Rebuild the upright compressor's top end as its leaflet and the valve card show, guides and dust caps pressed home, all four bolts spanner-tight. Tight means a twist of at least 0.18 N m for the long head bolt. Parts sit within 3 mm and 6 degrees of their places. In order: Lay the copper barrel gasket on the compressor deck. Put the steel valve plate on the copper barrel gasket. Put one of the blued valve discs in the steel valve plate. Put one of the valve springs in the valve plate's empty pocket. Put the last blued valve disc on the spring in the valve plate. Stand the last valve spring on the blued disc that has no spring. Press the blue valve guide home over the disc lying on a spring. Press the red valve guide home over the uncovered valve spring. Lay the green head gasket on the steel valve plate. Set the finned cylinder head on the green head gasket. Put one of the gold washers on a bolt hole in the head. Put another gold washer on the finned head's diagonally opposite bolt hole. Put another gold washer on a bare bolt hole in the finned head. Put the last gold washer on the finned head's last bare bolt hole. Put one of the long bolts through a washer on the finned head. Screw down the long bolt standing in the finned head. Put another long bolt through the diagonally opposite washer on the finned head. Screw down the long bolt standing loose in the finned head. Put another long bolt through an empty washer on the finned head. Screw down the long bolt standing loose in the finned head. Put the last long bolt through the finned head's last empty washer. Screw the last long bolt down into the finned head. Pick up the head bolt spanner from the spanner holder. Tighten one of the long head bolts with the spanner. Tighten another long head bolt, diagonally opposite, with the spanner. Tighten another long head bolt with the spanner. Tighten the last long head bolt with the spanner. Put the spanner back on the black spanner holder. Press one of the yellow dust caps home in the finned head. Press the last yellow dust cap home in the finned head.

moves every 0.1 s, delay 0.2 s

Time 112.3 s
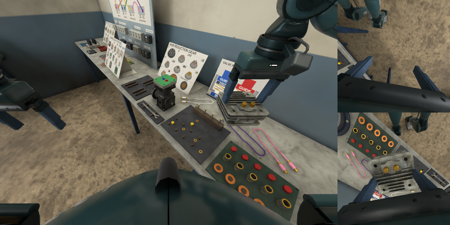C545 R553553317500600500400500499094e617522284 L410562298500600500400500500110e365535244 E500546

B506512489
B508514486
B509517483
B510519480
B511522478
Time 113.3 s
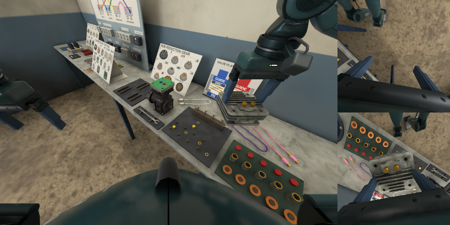C545 R553553317500600500400500499094e617522284 L410562298500600500400500500110e365535244 E500546

B518533467
B518535465
B519536464
B520537462
B521538461
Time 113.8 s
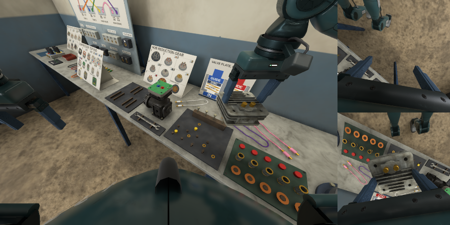C545 R553553317500600500400500499094e617522284 L410562298500600500400500500110e365535245 E500546

B521539460
B522539460
B522540460
B522540459
B522541458
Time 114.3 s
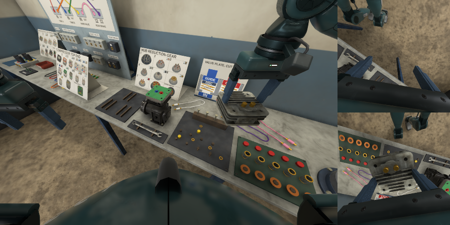C545 R553553317500600500400500499094e617522284 L410562298500600500400500500110e365535245 E500546

B523541458
B523540459
B522540460
B521539460
B521539460
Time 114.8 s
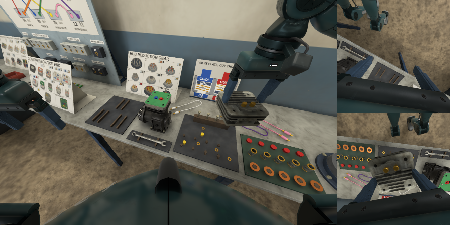C545 R553553317500600500400500499094e617522283 L410562298500600500400500500110e365535244 E500546

B521538461
B520537463
B519536464
B519534465
B518533466
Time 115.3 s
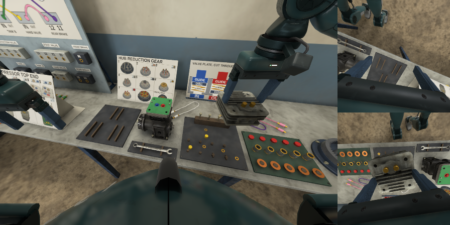C545 R553553317500600500400500499094e618522284 L410562298500600500400500500110e367535242 E500546

B517531468
B516530470
B515528472
B513526474
B512523476
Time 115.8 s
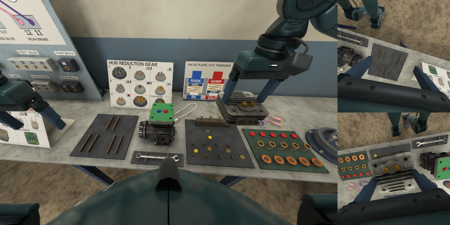C545 R553553317500600500400500499094e617522284 L410562298500600500400500500110e365535244 E500546

B511521479
B510519481
B509517483
B508514485
B506511488
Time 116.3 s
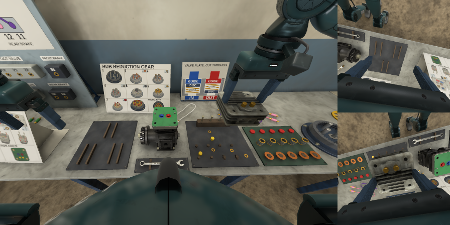C545 R553553317500600500400500499094e617522284 L410562298500600500400500500110e365535244 E500546

B504509491
B503507494
hold
B501501499
hold
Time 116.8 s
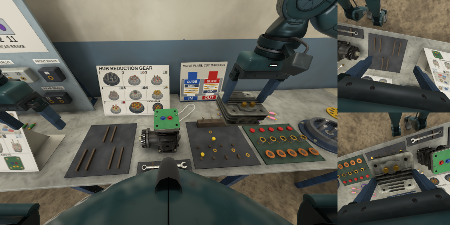C545 R553553317500600500400500499094e617522284 L410562298500600500400500500110e365535244 E500546

hold
hold
R499487500e498492500
R497478501e495483500
R484483506500499500500e487482509
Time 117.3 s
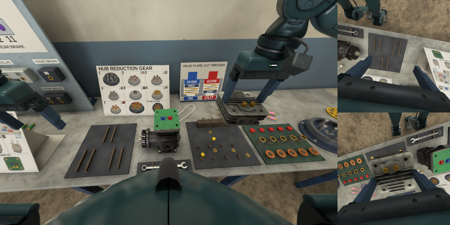C545 R553552317500600500400500499094e616521284 L410562298500600500400500500110e365535244 E500546

R469498512500498500500e478489521
R460513517500498500500e473497528
R458522518500498500500e471502529
R458526517500498500500e469504528
R460525516501498500500e469505525
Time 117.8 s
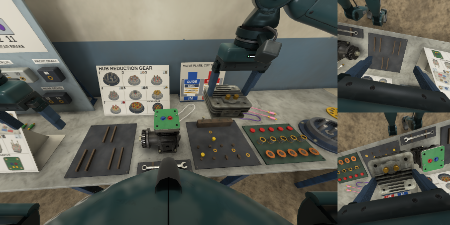C545 R540551322500600500400500497094e608516291 L410562298500600500400500500110e365535244 E500546

R467520514e474505519
R477513510500499500500e481504513
R488506505e490503507
R496501501e498501502
Re501498499
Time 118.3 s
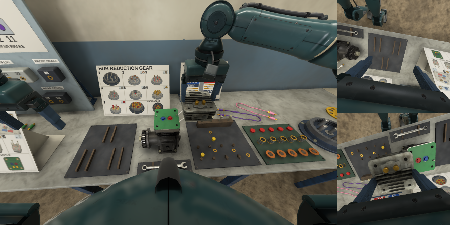C545 R523563329500600500400500494094e593519303 L410562298500600500400500500110e365535244 E500546

hold
hold
hold
hold
R491499499
R480501498
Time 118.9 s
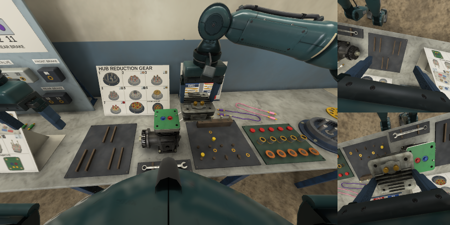C545 R523563329500600500400500494094e593519303 L410562298500600500400500500110e365535244 E500546

R468503497
R460505496
R456505496500499501500
R457506496
R467506497
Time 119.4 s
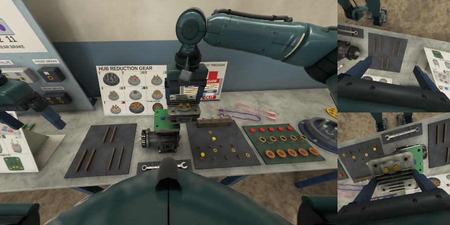C545 R507566328500600500400500494094e579519309 L410562298500600500400500500110e365535244 E500546

R479506498
R491502499
hold
R500498500
hold
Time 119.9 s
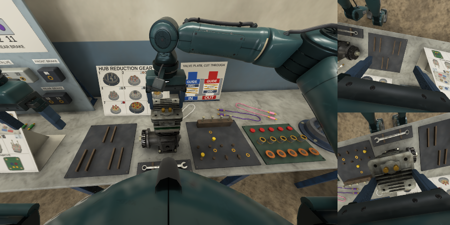C545 R496569327499600500400499493094e570520311 L410562298500600500400500500110e365535244 E500546

hold
R500500499500500499500
R499503499e498498500
R499504499e499499500
R500503500
R500501500
hold
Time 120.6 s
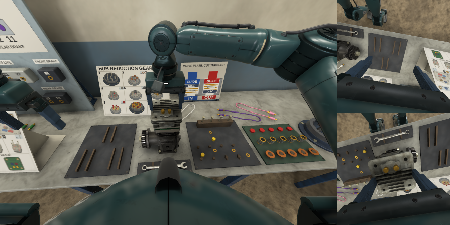C545 R496571327500600500400500493094e570520311 L410562298500600500400500500110e365535244 E500546

hold
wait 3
R500497499
hold
hold
hold
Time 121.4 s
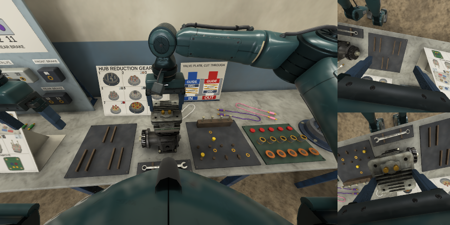C545 R496571327500600500400500493094e570521312 L410562298500600500400500500110e365535244 E500546

R499500500
R499502499
hold
R500500499
hold
hold
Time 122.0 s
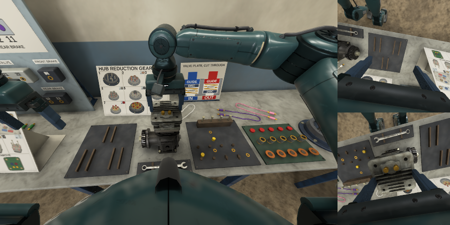C545 R496572327500600500400500493094e570521312 L410562298500600500400500500110e365535244 E500546

R500498500
hold
hold
hold
R500500500500500500510
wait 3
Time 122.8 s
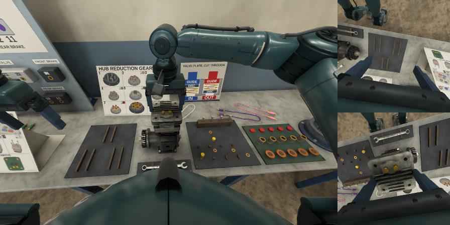C545 R496572327500600500400500493102e570521312 L410562298500600500400500500110e365535244 E500546

hold
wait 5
R500490500
R502480501500499500460
R514474504501493500460
R529476508500486500460
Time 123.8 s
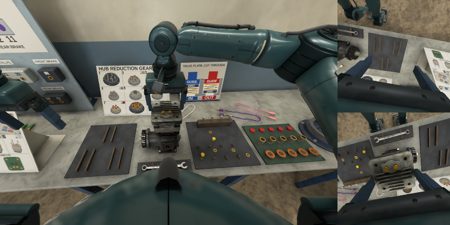C545 R496569327500600500400500493104e570520312 L410562298500600500400500500110e365535244 E500546

R542485511500480500460
R549496512500476500460
R551504513500474500460e541508486
R551510513500473499460
R547520512500472499466
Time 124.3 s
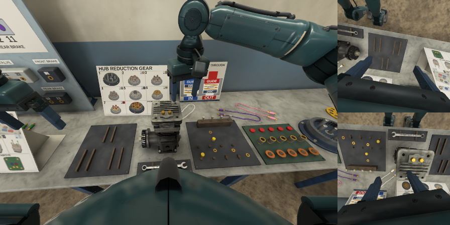C545 R518562332499600501409499458058e587520306 L410562298500600500400500500110e365535244 E500546

R542530510500471499500
R535538509500472500500
R529543508500473500500
R527546507500474500500
R526547506500474499500e515518489
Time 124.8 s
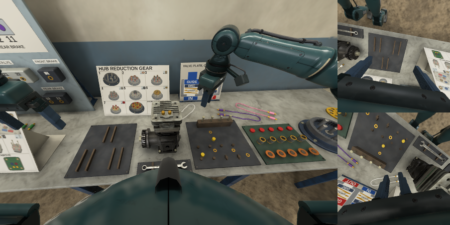C545 R538578338499600500441500419024e603531299 L410562298500600500400500500110e365535244 E500546

R526547506500474500500
R525547507500474500500
R526547507500475500500
R525546506501476500500
R519546504501480500500
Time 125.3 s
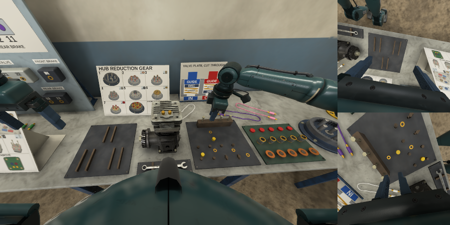C545 R552603342500600500484500401024e610542294 L410562298500600500400500500110e365535244 E500546

R513545503500486500500
R506538502500493500500e497511501
R502528501
R500514500
hold
